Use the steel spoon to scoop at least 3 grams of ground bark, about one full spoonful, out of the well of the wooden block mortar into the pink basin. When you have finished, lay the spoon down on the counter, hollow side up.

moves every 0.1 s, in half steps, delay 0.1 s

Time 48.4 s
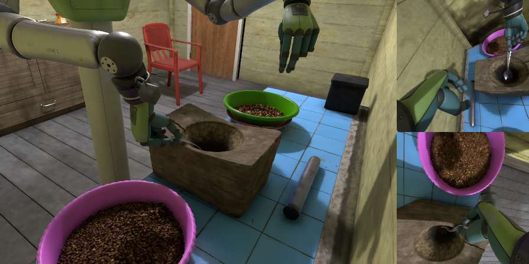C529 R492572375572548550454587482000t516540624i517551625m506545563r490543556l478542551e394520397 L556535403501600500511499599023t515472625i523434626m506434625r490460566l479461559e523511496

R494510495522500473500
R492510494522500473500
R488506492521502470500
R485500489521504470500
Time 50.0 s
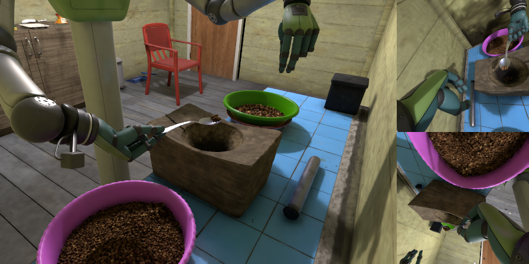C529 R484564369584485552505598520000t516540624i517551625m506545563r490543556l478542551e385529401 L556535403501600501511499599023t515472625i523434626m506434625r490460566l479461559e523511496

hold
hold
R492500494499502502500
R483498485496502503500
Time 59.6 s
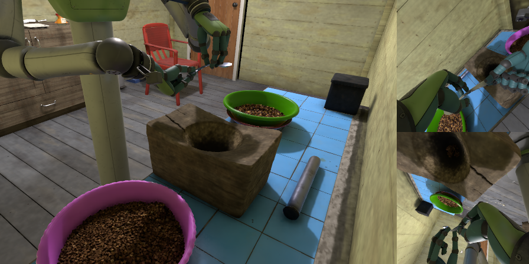C529 R500545419574480565505597524000t515541623i517552625m506545563r490543556l478542551e383540413 L514542432505600494432508573015t515468624i525438626m507439625r491460562l479461556e506542525

Lr499500502l500500502
L500502500r500500502
Lt500497500i499504500m500502500r500500502l500500501
L500502500t500495500i499506500m500505500
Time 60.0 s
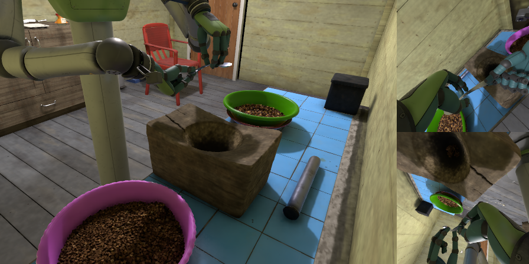C529 R500545419574480565505597524000t515541623i517552625m506545563r490543556l478542551e383540413 L514543432505600494432508573013t515467624i524438626m507439625r490460565l478461559e506542525

Lt500495500i499506500
Lt500495500i500507499m500505500
Lt500500499i500502499m500505500
Lt500500499m500505500
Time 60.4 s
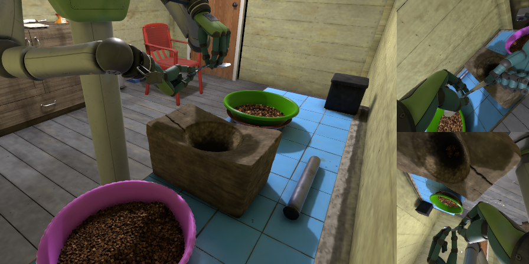C529 R500545419574480565505597524000t515541623i517552625m506545563r490543556l478542551e383540413 L514543432505600494432508573005t515464625i524444626m507445625r490460566l478461559e506542525

Lt501494498i499504499m499501499
Lt501488497i499506498m499501498r500499498l501500499
Lt501484496i499507498m499503498r500500497l501500497
Lt501486496m500505498r500500497
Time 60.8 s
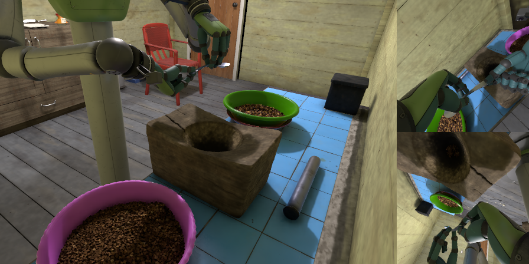C529 R500545419574480565505597524000t515541623i517552625m506545563r490543556l478542551e383540413 L514543432505600494432508573004t515463624i524444626m506445625r490460565l479461559e506542525

Li498508497m500505497r500500497l501500497
Lt501488496i498509497r500500497
Lr500500497l500500498
hold
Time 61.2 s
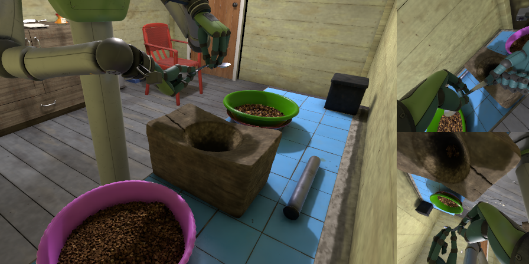C529 R500545419574480565505597524000t515541623i517552625m506545563r490543556l478542551e383540413 L514543432505600494432508573003t515462624i524444626m507445625r490460561l479461555e506542525

Lr500499497l500500498
Rt504518493i504482492
Rt501506498i501494498 Ll500499498
Rt500499500i500501500
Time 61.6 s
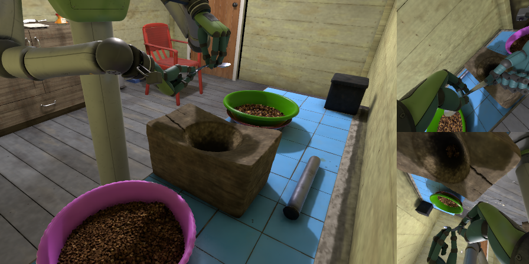C529 R500545419574480565505597524000t515540624i517552625m506545563r490543556l478542551e383540413 L514543432505600494432508573003t515462624i525444626m507445625r490459558l479460553e506542525

Ri500501500 Lm499505498r499499499
Rt501499500i500502500
Rt501498500i500502500 Lr500499499l500499499
Rt501494500i499507500m500500502r500499501l500499501
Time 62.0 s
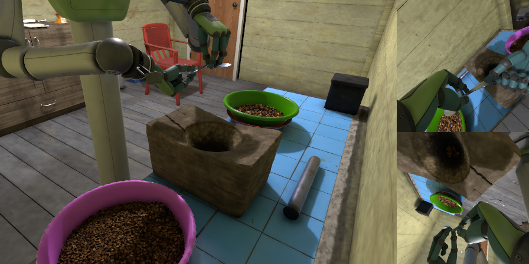C529 R500545419574480565506597524000t515538624i516554626m506545563r490543556l478542551e383540413 L514543432505600494432508573003t515462624i525444626m506445625r490459557l478459552e506542525

Rt500494500i499507500r500499502
Rt500496500m500499507r500498506l501498505 Lm500506497r500498499
Rm500499504r500499504l500499503
R498500499t500498501i500503500m500499506r500499507l501499506
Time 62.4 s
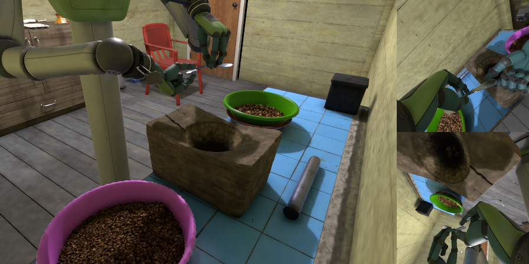C529 R500545419574480565506597524005t515532624i516561626m507544568r490541560l478540555e383540413 L514543432505600494432508573003t514463625i524445626m506445625r490457556l478459551e506542525

R492502494t500495501i500505500m500500505r500499505
R481504484m500500505l501499504
R465506470t500497500i499503500r500500502
R453508460
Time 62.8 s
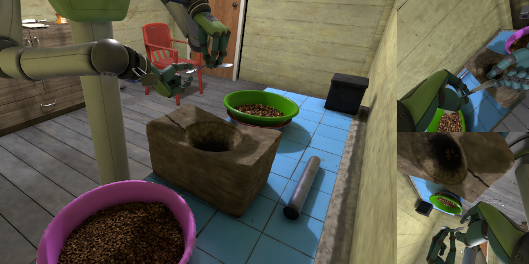C529 R496546415574480565505597524012t515528625i515566626m507544574r490540566l479539559e380540412 L514543432505600494432508573003t514463625i524445626m507445625r490457556l478459551e506542525

R443502451 L503502499499504502500
R437492446 L507506499499512502500
R439486447 L512510499500520500500
R442484449 L515512496501528498500
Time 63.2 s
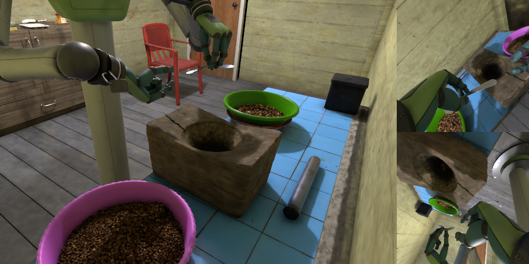C529 R483545404574480565505597524013t515527625i515567626m507544574r490540566l479539560e371538408 L515544432504600493438508578003t514463625i524445626m507445625r490457556l478459551e507541528

R457486460 L520514496500534500500
R472492476 L521516497500536500500
R487496490 L521516497500536500500
L520516496498536499500
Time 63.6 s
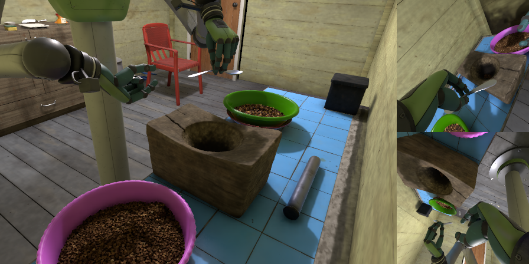C529 R476543398574480565506597524013t515527625i515567626m507544574r490540566l479539560e366537406 L520547431502600493462507592003t514463625i524445626m507445625r490457556l478459551e512538534

L520514496498534499500
L521516497500536500500
L522516495500536500500
L520516496500536500500
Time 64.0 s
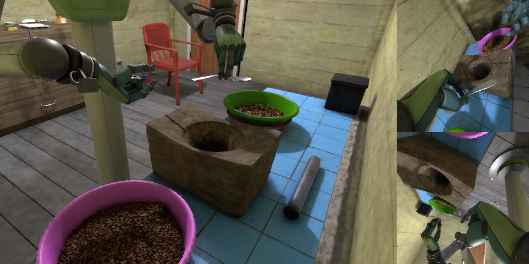C529 R476543398574480565506597524013t515527625i515567626m507544574r490540566l479539560e366537406 L524551430501600493487507599003t514463625i524445626m507445625r490457556l478459551e517533537

L520516496500536500500
L522518495498536499500
L520530494497536501500
L519542493500536500500
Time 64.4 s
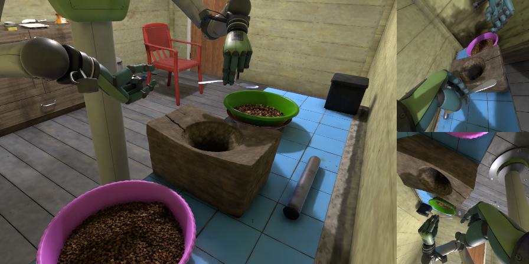C529 R476543398574480565506597524013t515527625i515567626m507544574r490540566l479539560e366537406 L529555429498600492515508599003t514463625i524445626m507445625r490457556l478459551e520530536

L519560493500536500500
L518572491498534499500
L515582492498532499500
L510586494500528500500
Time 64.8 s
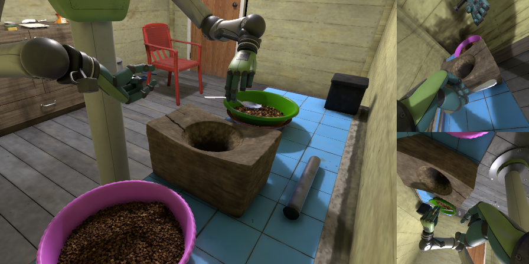C529 R476543398574480565505597524013t515527625i515567626m507544574r490540566l479539560e366537406 L532571427496600492540509591003t514463625i524445626m507445625r490457556l478459551e519531530

L504588495501522498500
L502592496501518498500
L501592498500514500500
L499590497498512499500
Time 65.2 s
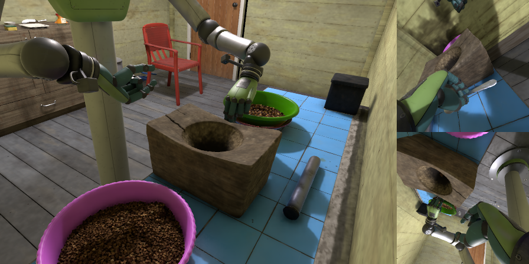C529 R476543398574480565505597524013t515527625i515567626m507544574r490540566l479539560e366537406 L533591427495600494552508585003t514463625i524445626m507445625r490457556l478459551e515534523

L498574499499510497500
L498558499501508498500
L501536498
L500524500t503488496l500499500
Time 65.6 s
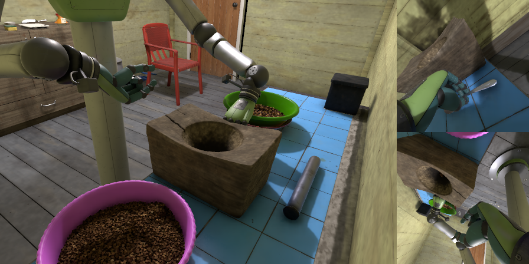C529 R476543398574480565505597524013t515527625i515567626m507544574r490540566l479539560e366537406 L533604427495600494557508582003t514463625i524445626m507445625r490457556l478459551e512536516

L500514500
L500508500
hold
hold
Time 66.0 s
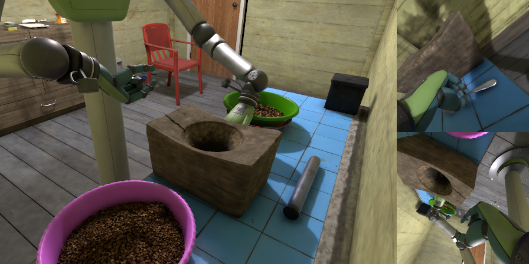C529 R476543398574480565506597524013t515527625i515567626m507544574r490540566l479539560e366537406 L533606427495600494557508582003t515463625i524445626m507445625r490457556l478458551e511536516

L500500500t502491497i498506498m499505498
Lt501497499i499502499m500502499
Lt500501500i500499500m500499500
Lt500501500i500498500m500498500
Lt500501500i500498500m500498500
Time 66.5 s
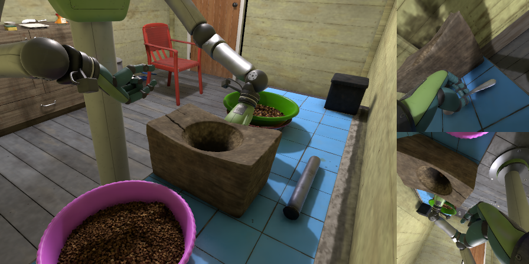C529 R476543398574480565506597524013t515527625i515567626m507544574r490540566l479539560e366537406 L533606427495600494557508582006t515465625i524443626m506444625r490457556l478458551e511536516

Lt500502500i500498500m500497500
Lt500505500i500494500m500495500r500501501l500501501
Lt500504500m500495500r500501502l501502504
Lt500502500r500502506l500501503
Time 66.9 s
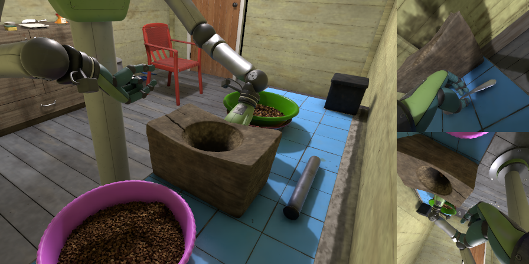C529 R476543398574480565506597524013t515527625i515567626m507544574r490540566l479539560e366537406 L533606427495600494557508582015t515469625i524438626m506439625r490457557l478459552e511536516

Li500499500r500501504l501502505
Lt500501500i500499500m500498500r500502506l500500503
L500492500t500507500i500494500m500493500r500501505l500500503
L502482501r500501503l500500502
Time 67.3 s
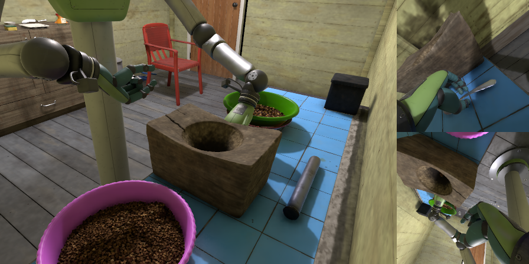C529 R476543398574480565506597524013t515527625i515567626m507544574r490540566l479539560e366537406 L533606427495600494557508582021t515471625i524435626m506435625r490460564l478460557e511536516

L502466501r500500502
L504450502l501501502
L504430502l501500501
L503414504l501500501
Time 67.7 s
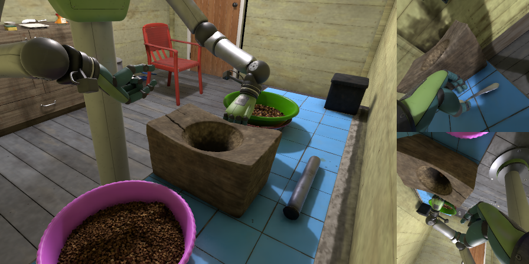C529 R476543398574480565506597524013t515527625i515567626m507544574r490540566l479539560e366537406 L533595427495600494557508582030t514476625i524431626m507431625r490460566l479461559e514534520

L500404504500500500500
L497398507
L487400514
L479400521e527476537
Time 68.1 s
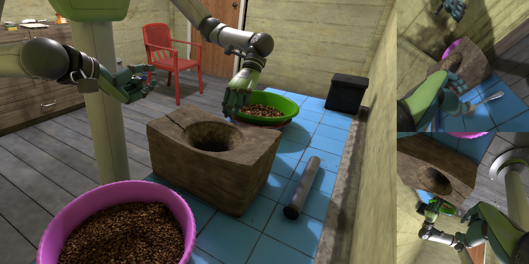C529 R476543398574480565506597524013t515527625i515567626m507544574r490540566l479539560e366537406 L532573428496600493557508582030t514476625i524431626m506431625r490460566l479461560e519530527

L475410526
L474416523
L479436517
L488462512
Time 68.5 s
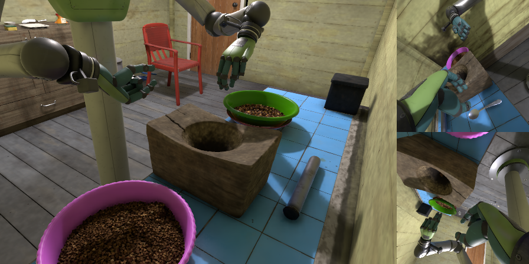C529 R476543398574480565506597524013t515527625i515567626m507544574r490540566l479539560e366537406 L527555433496600493557508582030t514476625i524431626m506431625r490460566l479461560e524526533

L495482506
hold
hold
hold
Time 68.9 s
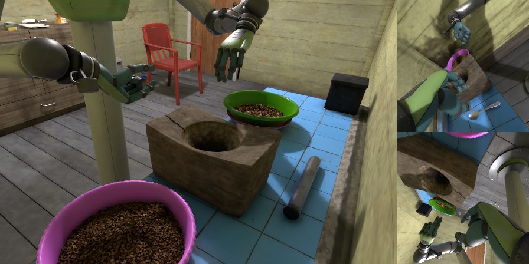C529 R476543398574480565506597524013t515527625i515567626m507544574r490540566l479539560e366537406 L526552434495600494557508582030t514476625i524431626m506431625r490460566l479461560e524525533

hold
hold
hold
hold
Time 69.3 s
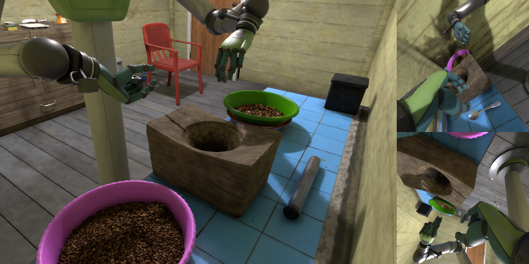C529 R476543398574480565506597524013t515527625i515567626m507544574r490540566l479539560e366537406 L526553434495600494557508582030t514476625i524431626m506431625r490460566l479461560e524525533

hold
hold
hold
hold
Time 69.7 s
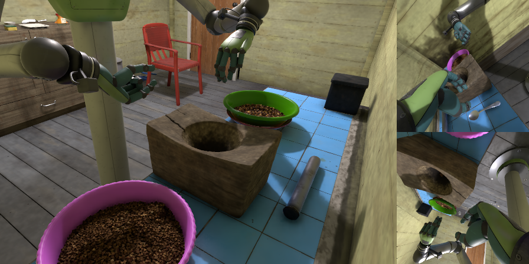C529 R476543398574480565506597524013t515527625i515567626m507544574r490540566l479539560e366537406 L526553434495600494557508582030t514476625i524431626m506431625r490460566l479461560e524525533

done
